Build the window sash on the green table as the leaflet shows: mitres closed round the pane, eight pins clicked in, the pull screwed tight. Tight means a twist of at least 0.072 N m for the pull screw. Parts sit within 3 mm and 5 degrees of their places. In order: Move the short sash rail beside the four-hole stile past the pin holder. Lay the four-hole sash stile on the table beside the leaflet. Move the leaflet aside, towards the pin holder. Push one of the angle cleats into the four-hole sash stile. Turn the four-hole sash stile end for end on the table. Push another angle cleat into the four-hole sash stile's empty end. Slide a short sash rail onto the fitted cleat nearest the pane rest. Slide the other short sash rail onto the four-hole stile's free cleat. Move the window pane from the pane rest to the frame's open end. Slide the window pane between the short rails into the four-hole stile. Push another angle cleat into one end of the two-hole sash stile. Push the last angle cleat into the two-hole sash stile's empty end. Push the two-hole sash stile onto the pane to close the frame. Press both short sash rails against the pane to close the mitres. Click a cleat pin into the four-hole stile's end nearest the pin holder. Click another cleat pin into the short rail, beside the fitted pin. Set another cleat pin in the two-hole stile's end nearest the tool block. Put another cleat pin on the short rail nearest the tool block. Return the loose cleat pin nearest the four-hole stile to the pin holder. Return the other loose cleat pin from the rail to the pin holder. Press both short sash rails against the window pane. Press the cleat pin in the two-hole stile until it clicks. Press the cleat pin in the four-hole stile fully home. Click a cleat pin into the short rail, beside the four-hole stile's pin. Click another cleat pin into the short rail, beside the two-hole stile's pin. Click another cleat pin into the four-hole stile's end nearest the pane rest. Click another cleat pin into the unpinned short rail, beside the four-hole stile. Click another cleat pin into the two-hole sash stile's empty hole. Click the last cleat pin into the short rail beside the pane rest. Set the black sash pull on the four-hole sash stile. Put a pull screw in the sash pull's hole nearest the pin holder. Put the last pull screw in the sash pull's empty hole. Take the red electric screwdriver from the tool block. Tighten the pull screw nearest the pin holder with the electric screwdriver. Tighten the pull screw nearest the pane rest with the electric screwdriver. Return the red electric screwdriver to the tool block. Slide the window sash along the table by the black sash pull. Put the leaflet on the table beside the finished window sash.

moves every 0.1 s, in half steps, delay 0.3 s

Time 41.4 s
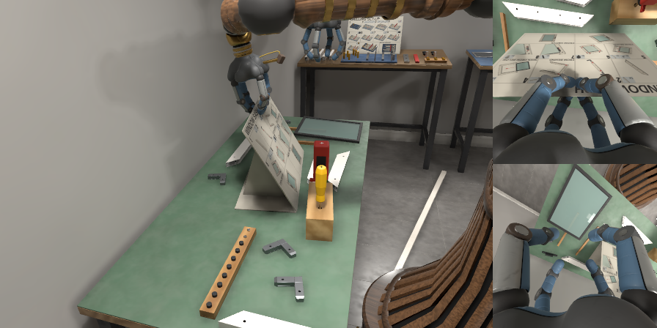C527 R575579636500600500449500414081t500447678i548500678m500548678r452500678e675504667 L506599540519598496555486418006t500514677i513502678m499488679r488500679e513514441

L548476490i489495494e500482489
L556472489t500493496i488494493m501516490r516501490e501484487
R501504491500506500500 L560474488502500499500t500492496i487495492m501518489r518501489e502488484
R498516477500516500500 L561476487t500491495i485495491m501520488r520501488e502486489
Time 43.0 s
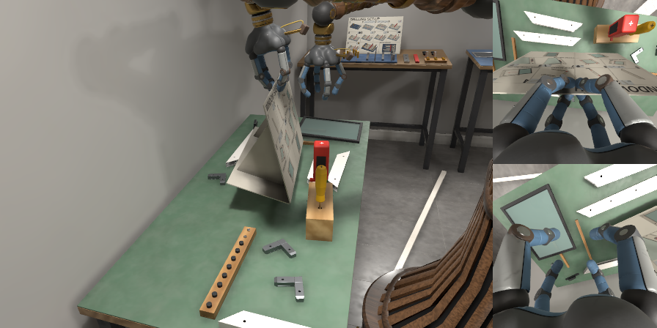C527 R569608599500600500400500498083t500448679i551500679m500551679r449500679e651523661 L520577524518598497554487417004t500513677i512501677m500489678r489500678e517500422

R485574407501574502500 L448498426498502501500e517504457
R488566414501568502500 L445498425498504501500e517502461
R491556426499558503500 L445496425e517500466
R493542445499544503500 L445496425498502501500t499491495i485492491e515504468
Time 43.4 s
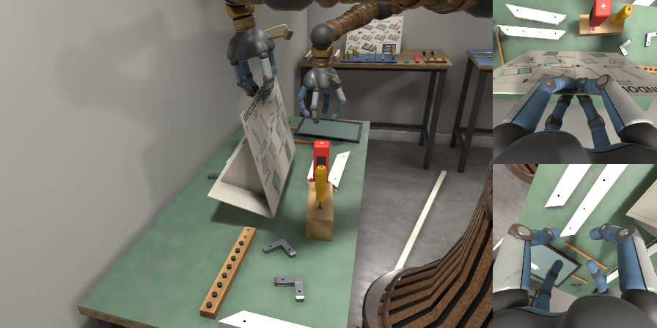C527 R565624579501600500414501552083t500448679i551500679m500551679r449500679e637539652 L508577508519598497552487415004t500513677i512501677m500489678r489500678e522500409

R496530463501532502500e488548468 L446496427498504501500e515504473
R499516481501518502500e496532480 L446496427e517500476
R502506495498506501500e500512494 L446496427499502503500e513502478
L446496427499504503500e512502480
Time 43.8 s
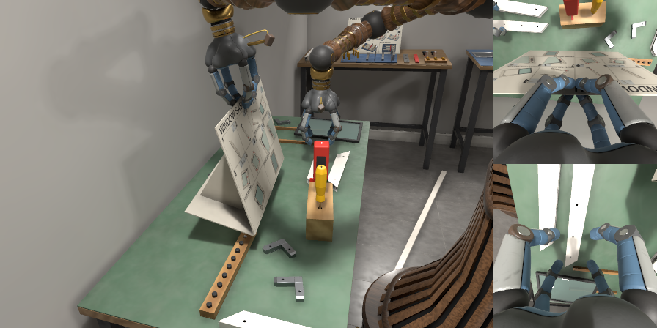C527 R562637562501600500445500584083t500448679i551500679m500551679r449500679e628554642 L494577491519598496550487414004t500513677i512501677m500489678r489500678e527501399

L446498427498504501500e506504489
L445498425e505502492
L445500425498502501500e504502494
L447500424499504503500e502508495
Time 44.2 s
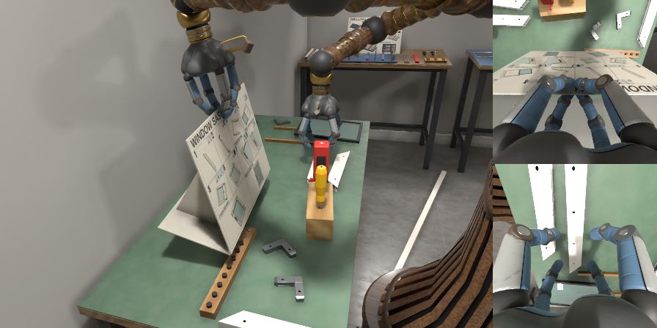C527 R561639560501600500453500588083t500448679i551500679m500551679r449500679e628558639 L481577474519598496547487413004t500513677i512501677m500489678r489500678e531501393

L448498426499504503500e498506501
L449504430e494508507
L454512438499502503500t499491494i485491490m500520487r520502486e491512510
L470526460t499491495e491520510
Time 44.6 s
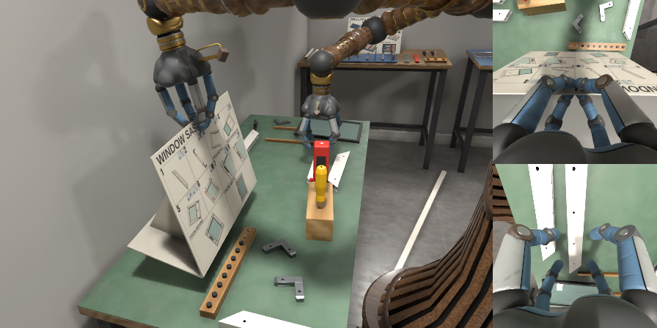C527 R561639560500600500452500588083t500448679i551500679m500551679r449500679e628558639 L468578457519598495545487412004t500513677i512501678m500489678r489500678e533502389

L489538483499502503500e491522510
L498544501
L496542506
L480530510
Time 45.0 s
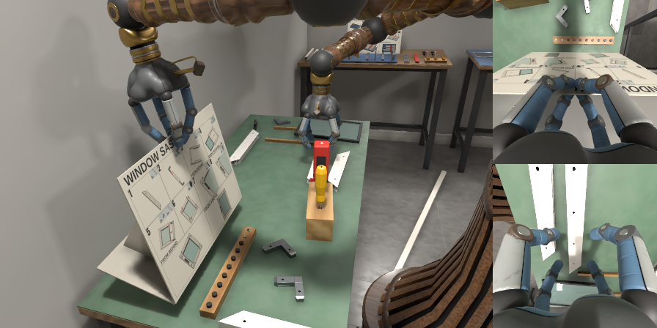C527 R561639560500600500452500588083t500448679i551500679m500551679r449500679e628558639 L458582443519598495544487411004t500513677i512501677m500489678r489500678e533505389

L463520515
L454514520t499492495i486490491
L454512520e463512564
L460514518e469510559
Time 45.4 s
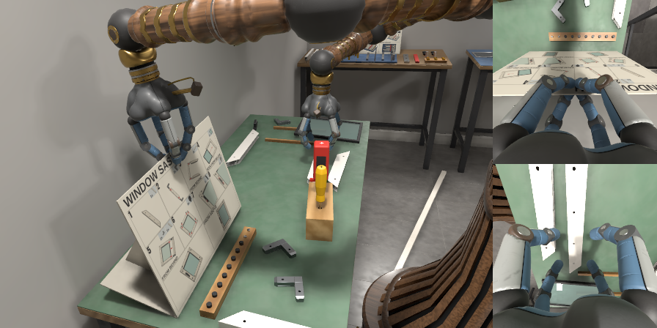C527 R561639560500600500452500588083t500448679i551500679m500551679r449500679e628558640 L455591444518598495543487411004t500513677i512501677m499489678r489500678e531510392

L463514515e471512558
L470514512t499492495
L476512509499500503500t499492495r521502486
L480510510t499493496
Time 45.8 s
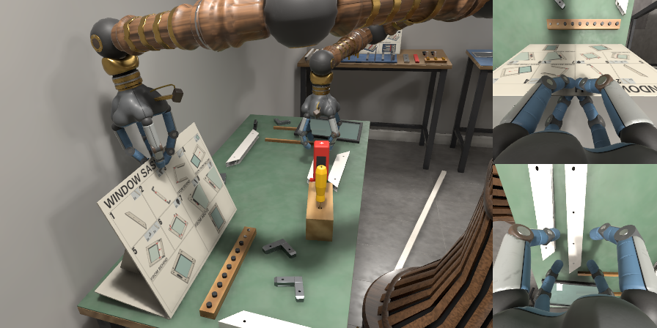C527 R561639560500600500452500588083t500448679i551500679m500551679r449500679e628557639 L444595447519598495543487411004t500513677i512501677m499489678r488500678e524513403

L482510509t499493496i486489491m502521486
L488506507t498493496
L497502503t498493496m502522486r522503486
Lt498493496
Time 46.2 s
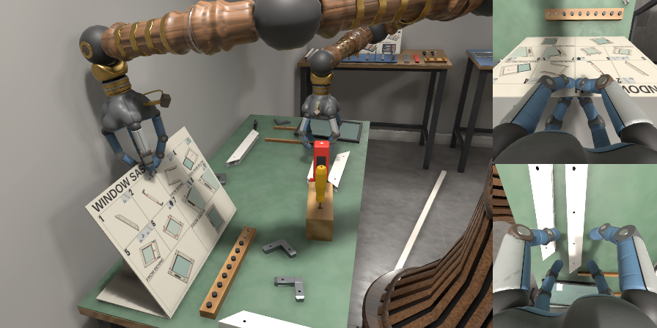C527 R561639560500600500452500588083t500448679i551500679m500551679r449500679e628557639 L438598450519598494543486411004t500512677i512501677m498489678r488499678e520515412

Lt498493497
Lt498494496
Lt498494496
Lt498494496m503522485r523503485
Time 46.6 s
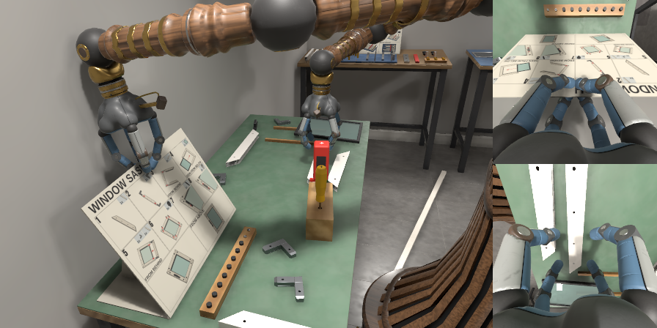C527 R561639560500600500452500588083t500448679i551500679m500551679r449500679e628557639 L436599450519598494543486411004t500512677i513501677m498488678r488499678e519516415

R504498500 Lt498494496
Lt498494496
R503498501 Lt498494497
Lt498494497
Lt498494497
R503504501 Lt499496498i491496495m502515491r515502491
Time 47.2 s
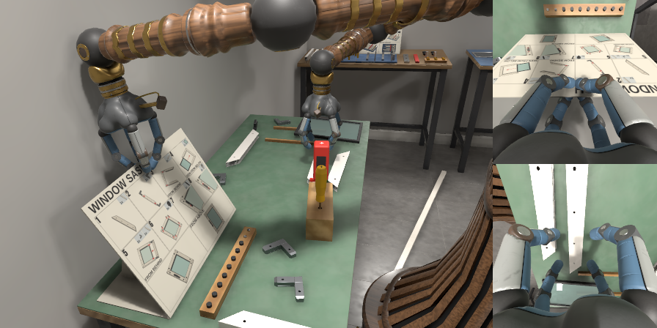C527 R562639560500600500452500588083t500448679i551500679m500551679r449500679e628557639 L436599450519598494543486411004t500512677i513501677m498489678r488500678e519516416

R502524499 Lt500499499i498498499m501504498r504500498
R502546499501502502500 L503494501t500501500i501500500m500499500r499500500
R502562499 L498480501501500508500t500501500i502500500m500498500r499500500
R501564502e501530487 L494464502502500512500t500502500i502500500r498500500
R503550501e498520490 L497450503505498513500t500502499i503500500m500498499r498500499e507476480
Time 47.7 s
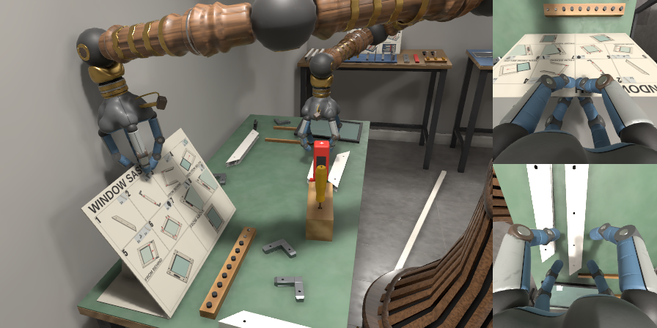C527 R561643560500600500452500588083t500448679i551500679m500551679r449500679e629559639 L436599450519598494543486411006t500513677i513502677m498488679r487500679e519516416

R504534500e499514492 L503446501506498515500t500508500i507499500m501491499r491500499e512472470
R504522500 L519444495506500515500t500514501i514499501m501484499r485501499e525472447
R504516499 L535452491506500515500t500518502i518499502m501481501r482501501e531478436
R502506499 L536462488504500511500t500512502m501486501e527482449
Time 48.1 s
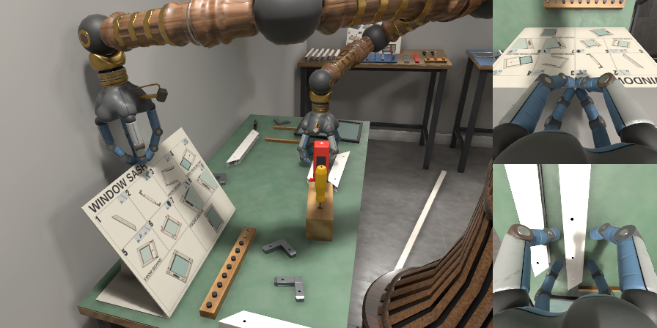C527 R561656560500600500453500588083t500448679i551500679m500551679r449500679e630565636 L433592451511599496545492411011t500516677i516502677m498485678r484499678e521513410

L531478492504500505500t500506501r493500501
Rt500499500 L514488499503500501500
L505496502
Ri501500500
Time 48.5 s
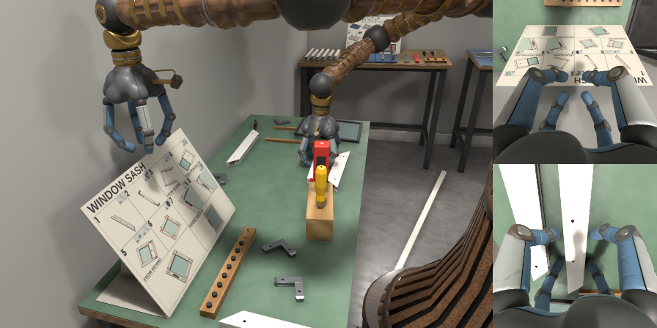C527 R561658560500600500453499588083t500449679i551500679m500552679r448501679e630566636 L440583449500600499545499411048t500534679i533501679m499467679r466500679e528506396

L503498501500500500500
hold
R504502499i502500501m501501501
R502498499
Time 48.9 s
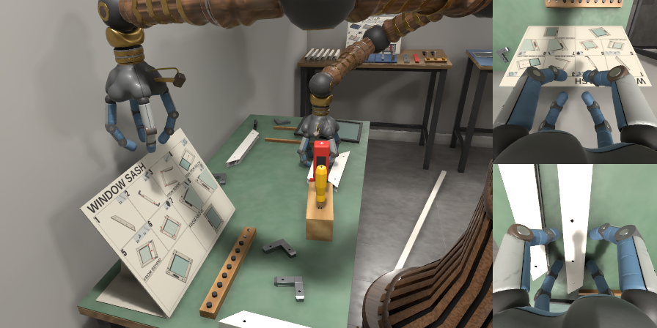C527 R561658560500600500453500588083t500448679i551500678m500551679r448500679e630566636 L440582449500600500545500411050t500535679i534500679m500465679r465500679e530506394

Rt500499500
hold
Rt500501500
Rt500501500m501501500
Rt500504500i496500500m500496500r504500500 Lm500501500r501500500
Rt500505500i495500500m500494500r505500500 Lt500499500i499500500
Rt500505500i494500500r505500500
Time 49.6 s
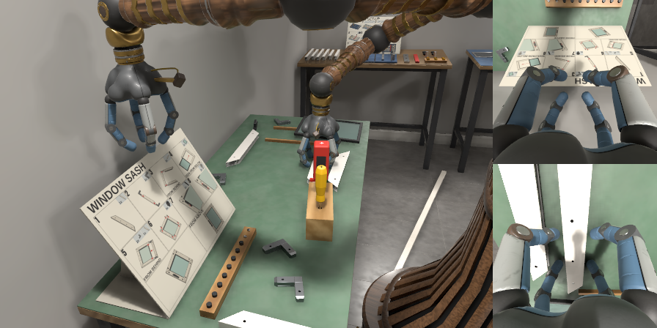C527 R561657560500600500453499588083t500449679i552500679m500552679r448500679e630566636 L440582449500600500545500411050t500535679i534500679m500465679r465500679e530506393

Rt500505500i494500500m500494500r505500500
R504500500t500505500i494500500m500494500r505500500
Rt500505500i494500500m500494500r505500500
Rt500505500i494500500m500494500r505500500
Rt500505500i494500500m500494500r505500500
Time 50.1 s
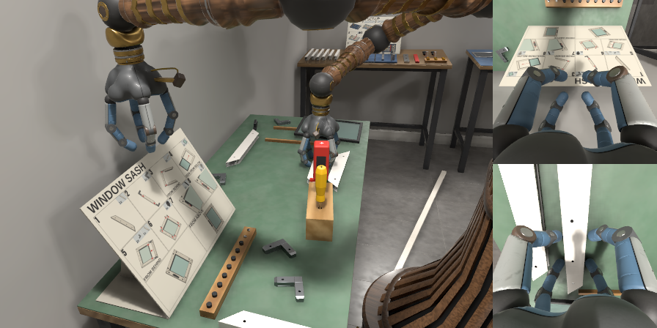C527 R561658560500600500453500588072t500454679i547500679m500546679r454500679e630566636 L440582449500600500545500411048t500534679i534500679m500466679r466500679e530506393

Rt500502500i494500500m500494500r505500500
Ri497500499m500497499r502500499
Rt500507497i490500496m500490496r509500496
Rt500513495i482500492m500482492r517500493
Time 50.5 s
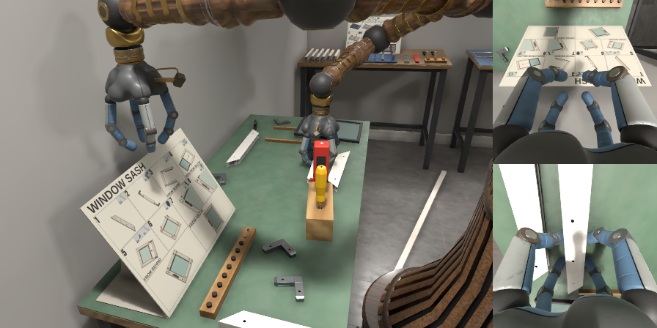C527 R561657560499600500453500588061t500460679i541500679m500540679r459500679e630566636 L440582449500600500545500411048t500534679i534500679m500466679r466500679e530506393

R503494501t500515493i479499490m499479490r521501491 L507500497500498500500
R503476501i481497491r518503492 L522508491500490500500
R496458500i481494491m496482492r516505493 L539520485500478500500
R478446500i481493492r515506494 L558534477501466502500e530516456
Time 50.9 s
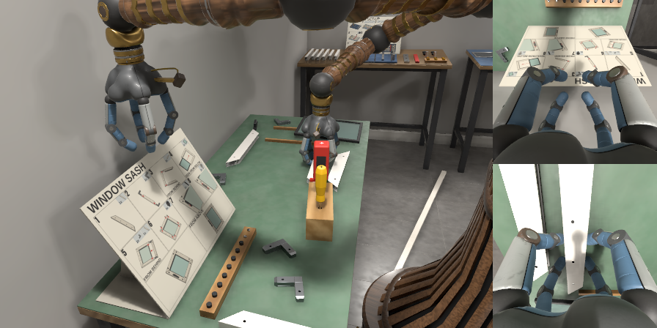C527 R561658560500600500453500588054t500463678i536502678m502536678r463498677e630566636 L440582449500600500545500411048t500534679i534500679m500466679r466500679e530506393

R454450498500502500500i481492492m495482492r514507494 L571546468500456500500e536518449
R422472498t500512495 L582554462500450500500e546524441
R397496499500502500500 L590558461502446499500e551526439
R390504500500502500500i481490492m494482492r515508494e429488444 L594562459502442499500
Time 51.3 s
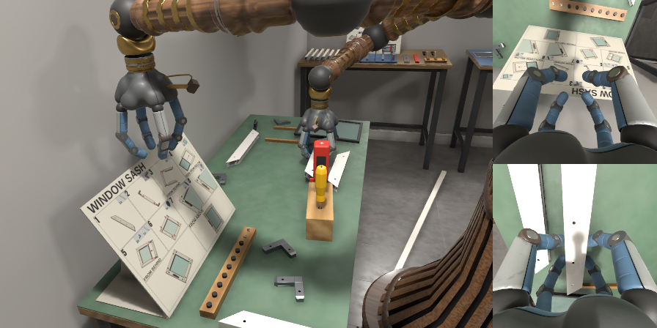C527 R559650560499600500453500588051t500464677i535503677m503535677r466497676e628563636 L448587446500600500559500419048t500534679i534500679m500466679r466500679e535507386

R390502500e432484441 L594560461501442497500
R393504501499502503500i481489491r514509494e435484437 L594558461501442497500
R410514501e446494438 L596560460500442500500
R447534501i481488491m493482492r514510494e468508452 L595560458500444500500
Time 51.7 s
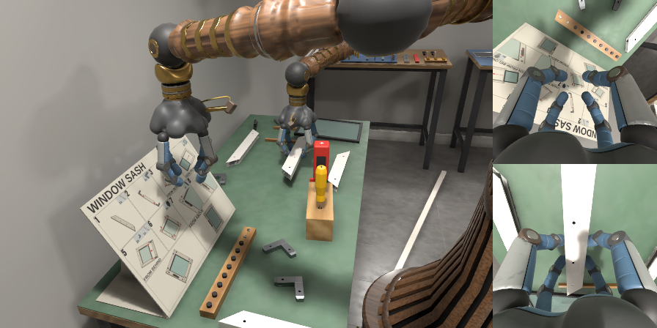C527 R538647559501600500454500589051t500464677i535503678m503535677r466497677e615559627 L466601437499600500587501450048t500534679i534500679m500466679r466500679e548512371

R481546501501500504500 L594560459501444497500
R499540503505500502500 L594560461501442497500
R501524502509500501500i481486491m492482492r514511494 L594558461500442500500
R502512499 L592560460500444500500e578536468
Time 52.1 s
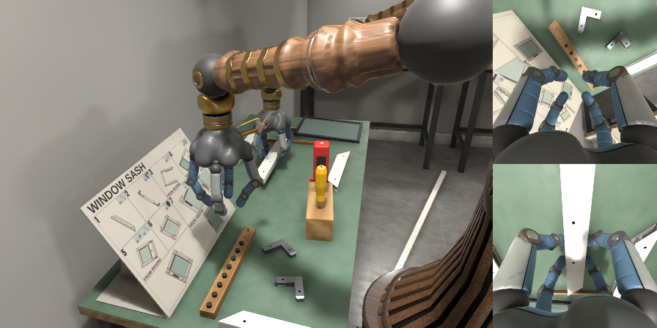C527 R519652559502600499455501589051t500464677i535503678m503535677r466497677e604558615 L487615428499600500600501492048t500534679i534500679m500466679r466500679e563518359

L588560461499446498500e554492474
Rm491481491r515511493 L579552467499450498500e524452484
R503500503 L566540472500458500500e509438490
R503500503 L550528479502470499500e502450495
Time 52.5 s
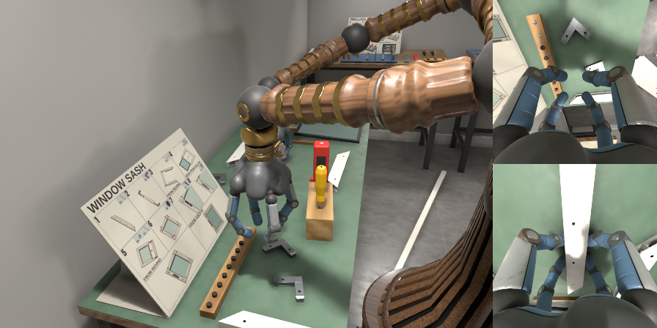C527 R518658559501600503455498589051t500465677i535503677m503535678r466498677e602560611 L507628418499600500593501536048t500534679i534500679m500466679r466500679e582528350

Rm490482491r515513493 L533518485502482499500e497466499
L519508493499492498500
hold
Rm489481490 L503498501500500500500
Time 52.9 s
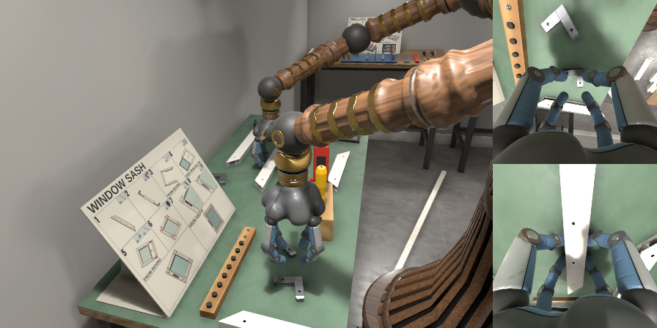C527 R518658559501600502455498589051t500465677i535503677m503535678r466498677e603560612 L521638412499600500577500564048t500534679i534500679m500466679r466500679e586517347

hold
Rt501511495m488481490
hold
hold
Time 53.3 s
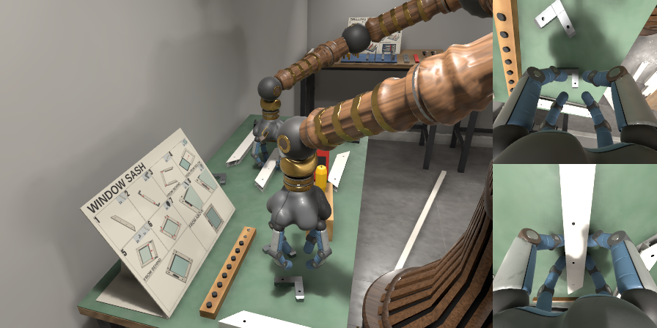C527 R518658559501600503455498589051t500465677i535503677m503535678r465498677e603560612 L523640411500600500574500567048t500534679i534500679m500466679r466500679e586515347

hold
Rm487481490
L503498503
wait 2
Rt501511496i482485492m486481490 L503522501e470492512
L504548500500498500500e463502515
L503562501e473532513
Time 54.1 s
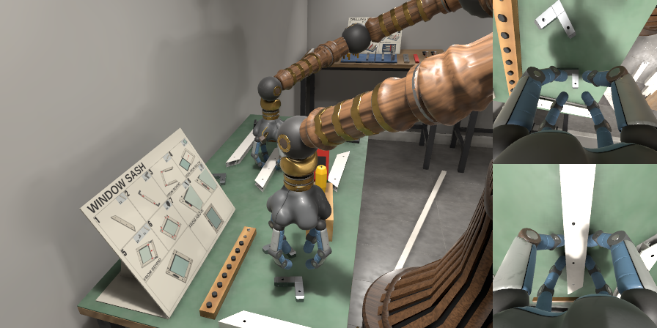C527 R518658559501600503455498589051t500465677i535503677m503535678r465498677e603560612 L523640411500600500574500567048t500534679i534500679m500466679r466500679e586515347

L504566500e483550511
L504554500
L503536501
L503518501500500500500
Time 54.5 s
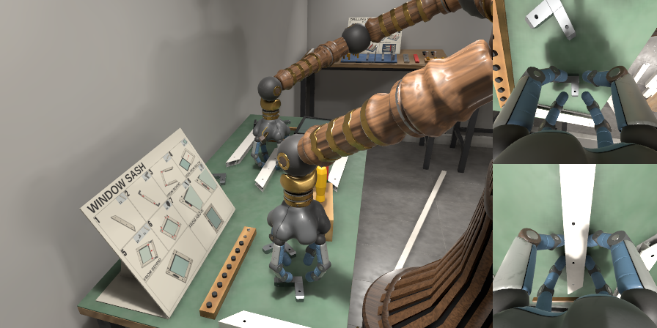C527 R518658559501600502455498589051t500464677i535503677m503535678r465498677e603560612 L524651411500600500574500567048t500534679i534500679m500466679r466500679e581517349

hold
L504502500i501499500
hold
Lt500498500i498499500m501502500r502500500
